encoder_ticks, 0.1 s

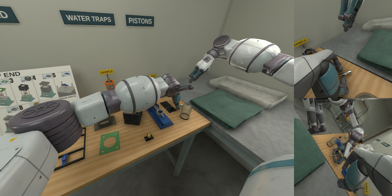R joints -19 91 67 77 132 -94 -109, 607 -688 141, 36 8 -93, -10 99 4, 20, tips 22 30 153, 23 86 155, 8 54 93. L joints 120 -15 -90 79 61 -56 64, 581 -531 -1, -21 -22 -95, -73 68 0, 14, tips 24 -34 133, 26 -81 135, 8 -54 89. Torso joints 267. Base. Camera 255 -51 415, 69 -48 -55, -57 -82 0
1833,3084,2810,2920,3549,981,805,20,22,30,153,23,86,155,8,54,93,3419,1879,1025,2952,2742,1406,2779,14,24,-34,133,26,-81,135,8,-54,89,267,0,0,2048

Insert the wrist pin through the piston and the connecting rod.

1833,3084,2810,2920,3549,981,805,20,22,30,153,22,87,155,8,54,93,3417,1881,1028,2954,2743,1409,2779,12,24,-36,133,26,-81,135,8,-54,92,267,0,0,2048
